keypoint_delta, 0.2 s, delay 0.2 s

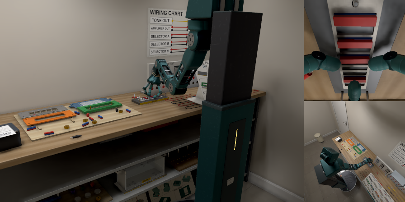R -5 475 1650, -25 95 -19, 15 -15 -98, 38, tips 0 -31 136, 27 15 137, -18 11 132. Base. Camera 503, 1 29 96, 100 -2 0

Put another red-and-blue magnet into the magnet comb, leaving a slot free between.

R500502500500500504501498495t500498502i501500500m499501500 B500500500
